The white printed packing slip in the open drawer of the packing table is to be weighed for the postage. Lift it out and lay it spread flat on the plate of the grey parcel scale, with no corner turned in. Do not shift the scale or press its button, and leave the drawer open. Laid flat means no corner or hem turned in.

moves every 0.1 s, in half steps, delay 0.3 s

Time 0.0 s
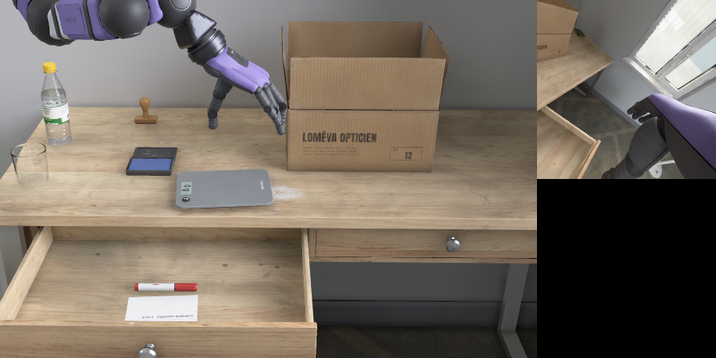C528 R493624537499600500600501497093t515490622i521603619m504605623r487605619l472601598e409589570

hold
R495504503497500495500
R487512509490498490500
R477524516484496484500
R469532519481496479500
R461542525477496474500
R455550526476496473500
R450562530475496471500
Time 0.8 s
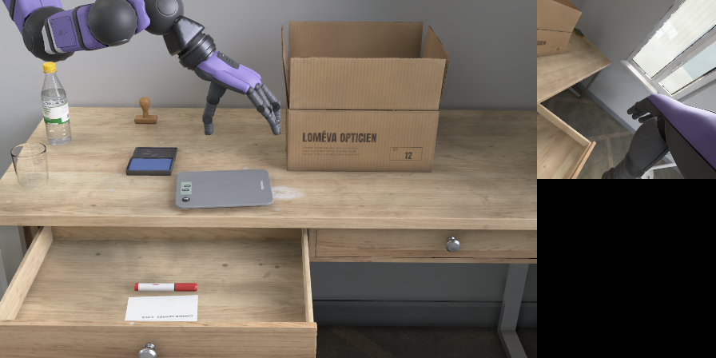C528 R490627538508599492600492499093t515490622i521603619m504605623r487605619l472602598e405598574

R443574530475496471500
R437586532475496474500
R437588529477496477500
R438592526482498481500
R439594525485498486500
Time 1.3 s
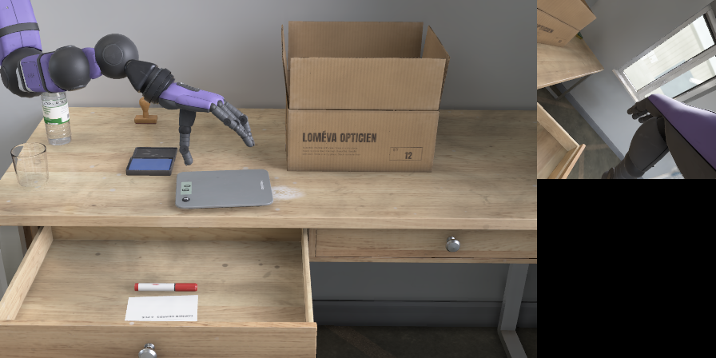C528 R478642545532591473595468507093t515490622i521603619m504605623r487605619l472602598e384624597

R442596525488498489500
R444594524492500491500
R444596521495500493500
R447596522495500496500
R450590520
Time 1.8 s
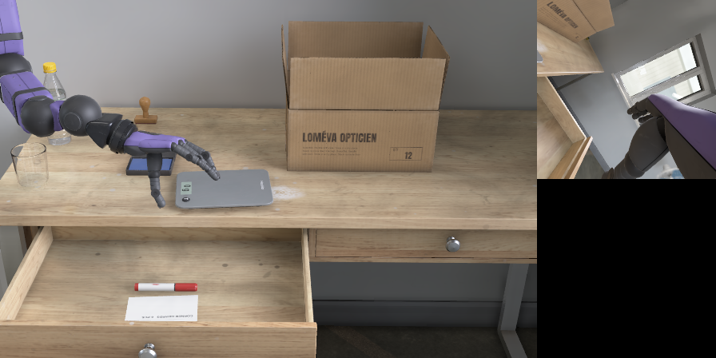C528 R462668553546580462589456515093t515490622i521603619m504605623r487605619l472602598e363634623

R453584520500500500500
R463570513
R469556512
R481536508
R491516504
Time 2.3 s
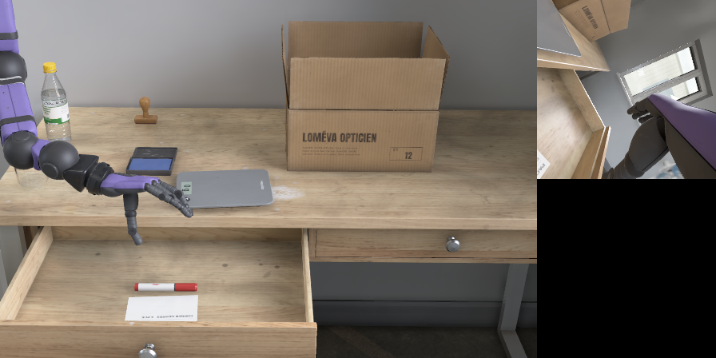C528 R450690558548578461587454516093t515490622i521603619m504605623r487605619l472602598e359635629

hold
hold
R500502500
R502512499e500512500
R502528499e500528500
R500542500e500540500
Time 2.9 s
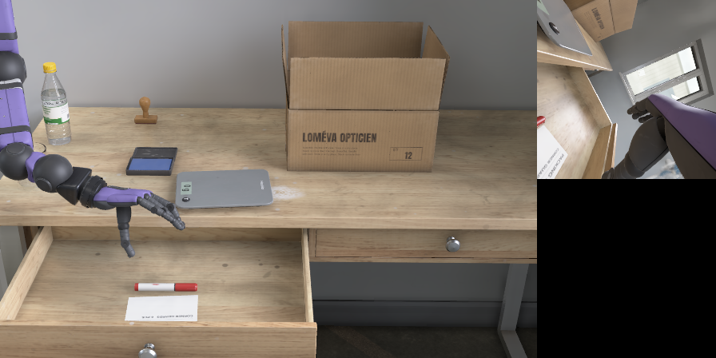C528 R447695559548578461588454516093t515490622i521603619m504605623r487605619l472602598e359635629

R498550501e501542497
R500548500e501542497
R500540500e500542500
R500524500e499536506
hold
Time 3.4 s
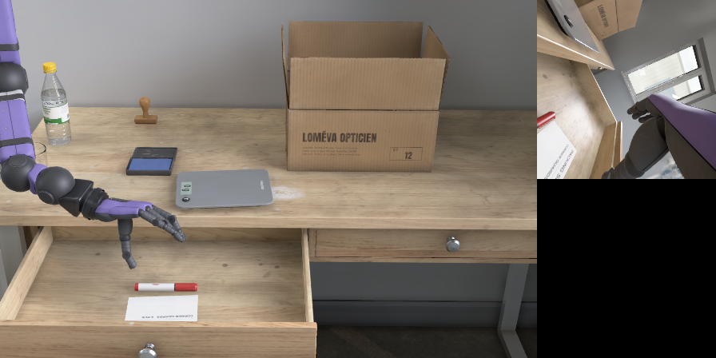C528 R447705559548579461588454516093t515490622i521603619m504605623r487605619l472602598e360644629

hold
hold
hold
hold
R503524501507500510500
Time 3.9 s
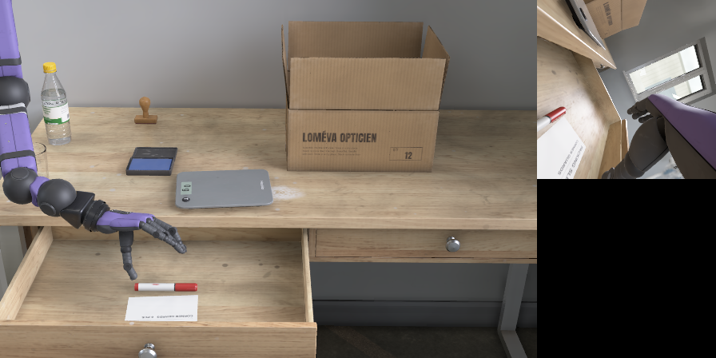C528 R447709559548578461588454516093t515490622i521603619m504605623r487605619l472602598e359648629

R506550501515500519500
R509556499521500524500
R508548497524500527500
R506542498523500530500
R507540500523500530500
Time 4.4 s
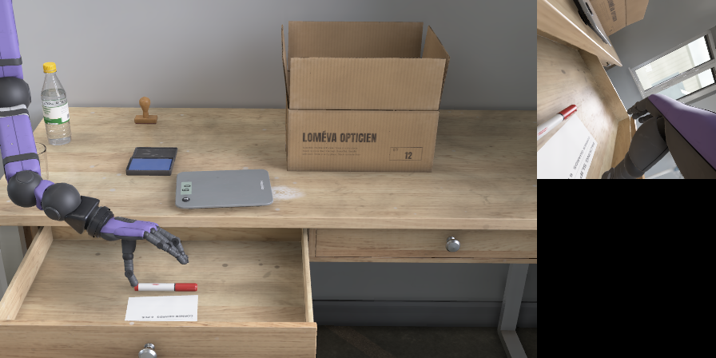C528 R448717560539587468592463512093t515490622i521603619m504605623r487605619l472602598e361648625

R507538500524500527500
R508536497524500527500
R505534497521500527500
R506532498519498524500
R503530501515498519500
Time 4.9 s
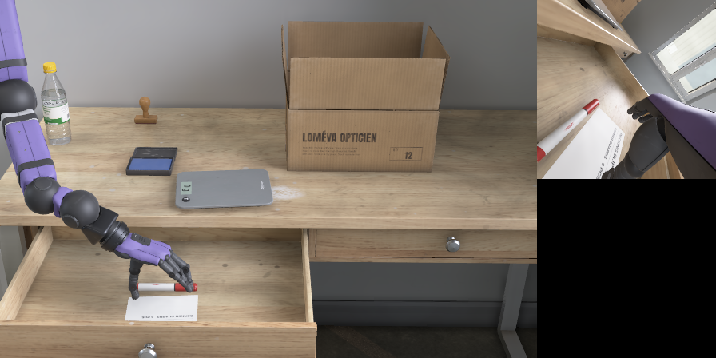C528 R448727560517598486598483507093t515490622i521603619m504605623r487605619l472602598e367647616

R502530499511500512500
R500526500505500507500
R500522500
hold
hold
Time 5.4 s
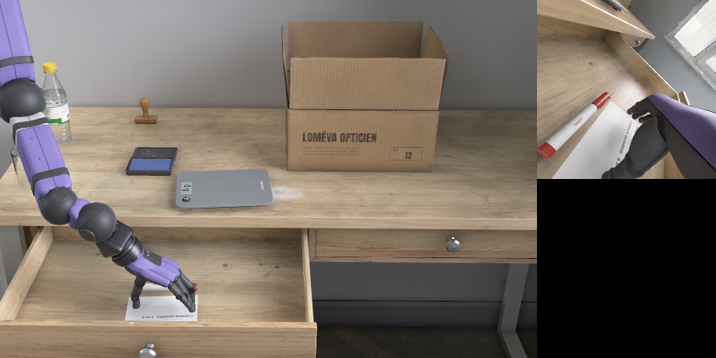C528 R449736560501600500600499506093t515490622i521603619m504605623r487605619l472602598e375642604

R500500500
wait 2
R496502501
R492504503
R492506503
R498508501
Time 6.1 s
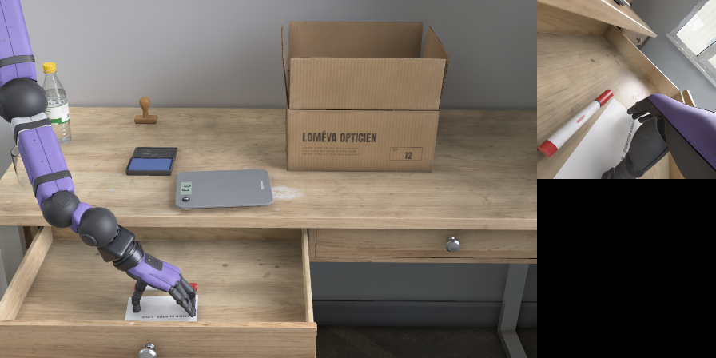C528 R449738560500600500600500507093t515490622i521603619m504605623r487605619l472602598e376642602

R500508500
hold
R497506502
R497504502
hold
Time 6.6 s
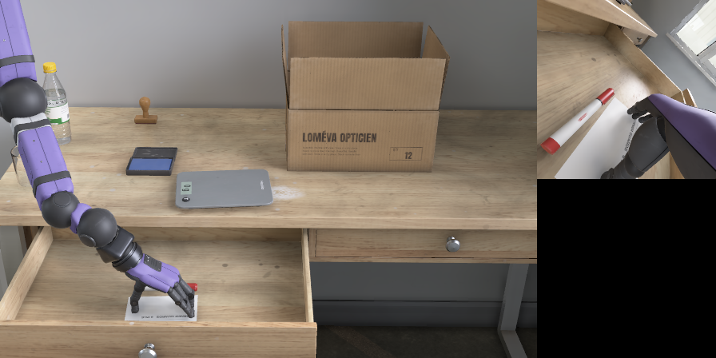C528 R448738560500600499600500507093t516489622i521603619m504605623r487605619l472602598e376642602

Rt499501500
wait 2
Rt499509500i500493502m500491500r500492500l500494503
R498504501501500502500t499513500i500489503m500488500r500488500l500492504
Rt500513500m500488500r500489500l500493504
R499504503t500511500i500492502m500488500r500491500l501495502
Rt500505500i500494501m500494500r500496500l501495502
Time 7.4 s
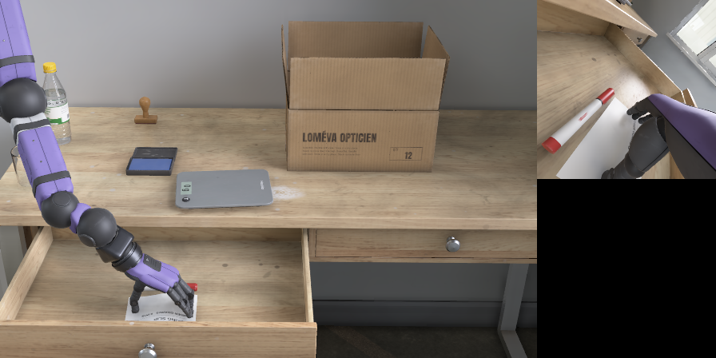C528 R448738560499600499600501506088t515496622i521597621m504600623r488598620l472597601e376642602

R498504504t500504500m500494500r500497500l500498501
Rt500504500
Rt500502500i500497500m500499500r500494500l500495502
Rt501508500i500493500m500498500r500493500l500493502
Rt501513500i500491500m500496500r500494500l500494502
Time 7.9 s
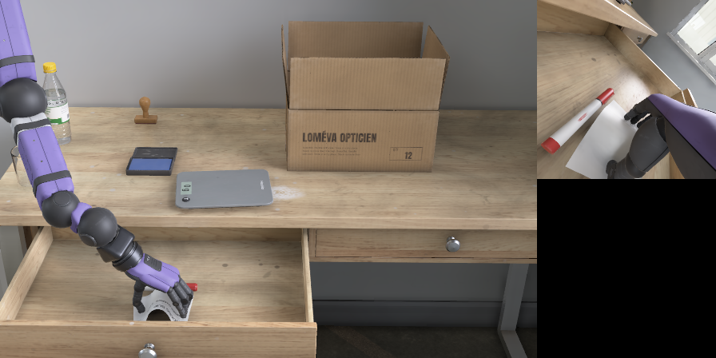C528 R448738560499600500600501507071t515504622i521588623m504590622r488589620l472591604e376642602

Rt501513500i500492501m500495501r500496500l500496501
Rt501509500i500495500m500495500r500496500l500496501
R498504504t500503500r500496500
R497504502t500499500i500499500m500498500l500497501
Rt500499500i500499500m500497500r500496500l501496501
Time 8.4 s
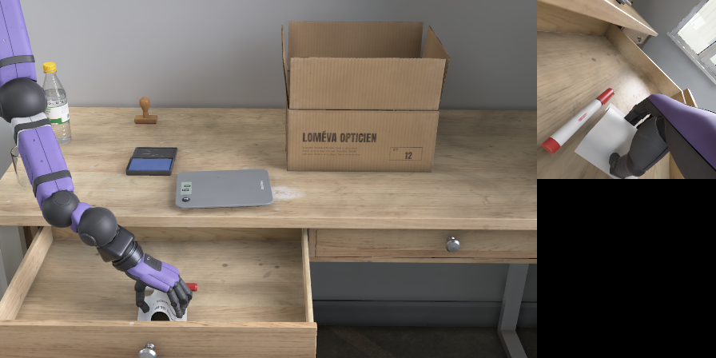C528 R448738560499600500600501507054t515514622i521579623m504586623r488582620l472583606e376642602

Ri500498500r500496500l501496501
Rm500497500r500496500l500496501
R497500502
R497488502e499486503
R498470501r500499500e500468500
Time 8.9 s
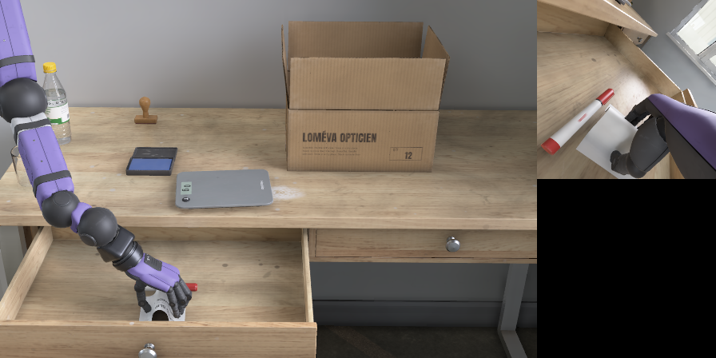C528 R448738560499600500600501507049t515515622i521576623m504582623r488575620l473576607e376642602

R502454499m500499500e499458503
R502448499l500499500e496460505
R498454501e498460504
R500456500r500499500e499458503
R500458500e500456500
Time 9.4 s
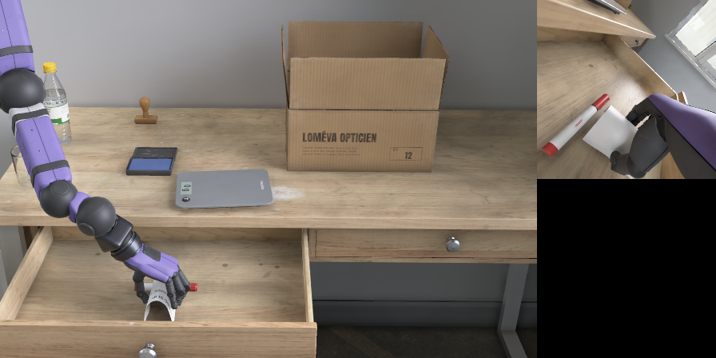C528 R448730560499600500600501507049t515515622i521576623m504580623r488573620l472575608e376635603

R500456500e500456500
R500458500e500456500
R502458499e502456499
R500466500e504454495
R500480500e507462493
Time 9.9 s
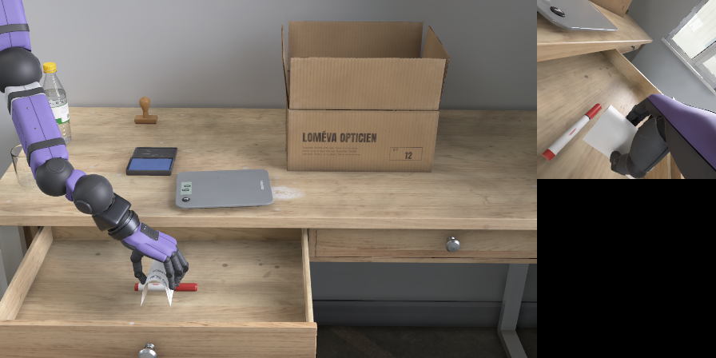C528 R447718560499600500600501506049t515515622i521576623m504580623r488572620l472574608e375624603

hold
hold
hold
hold
Rr500502500l501500500
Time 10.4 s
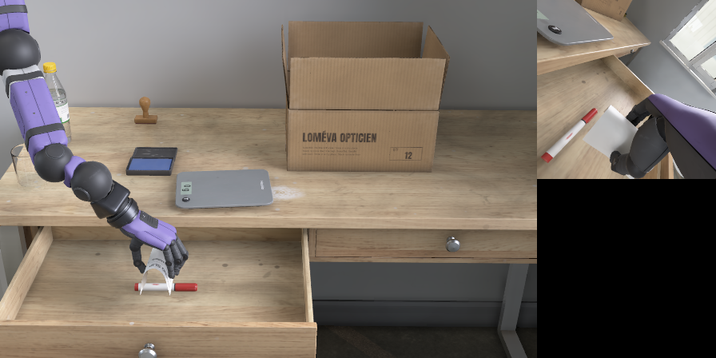C528 R448714560499600500600501507049t515515622i521576623m504580623r488572620l472574608e376616602

Rl501502500
Rl501503500
Rl500504500
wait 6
R501476502493500497500
R502452506488500494500
R501442516482500491500
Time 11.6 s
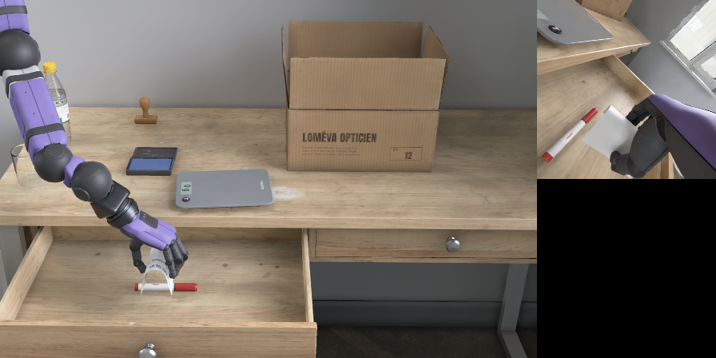C528 R447713560499600500600501507049t515515622i521576623m504580623r488574620l473578607e376617602

R505438518474500487500
R509438528471500483500
R509442535469500480500
R513448537468500478500
R514454541468498478500
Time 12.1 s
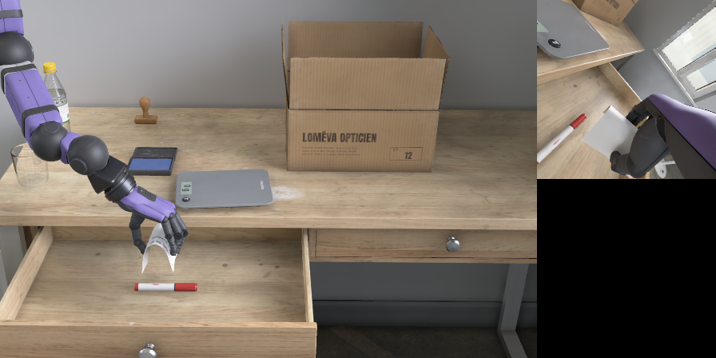C528 R449699563508598482599493507049t515515622i521576623m504580623r488574620l473578607e366622621

R518456544469498476500
R521458551473498475500
R527458567480498475500
R533456577489496476500
R540464586499494481500
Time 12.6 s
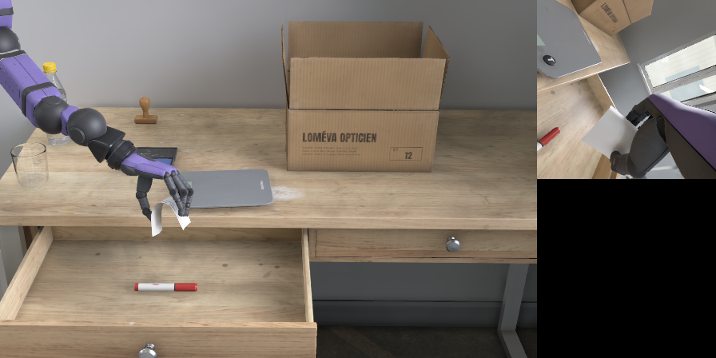C528 R454686574528586457596475512049t515515622i521576623m504580623r488574620l473578607e353623638

R545472590507494485500
R548482594510494486500
R546492595512494489500
R543504587517494500500
R543508577524494510500
